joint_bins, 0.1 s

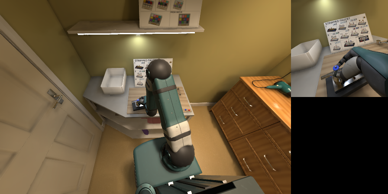R joints -8 44 138 -63 66, 542 108 108, 50 63 -60, 78 -62 0, 7, tips 15 31 124, 15 61 125, 7 45 63. Torso joints 655. Base. Head -12 52. Camera 15 158 821, 61 -13 -78, -21 -98 0

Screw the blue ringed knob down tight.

128 128 128 128 128 0 128 128 128 128 128 128 128 128 128 128 128 128 128 128 128
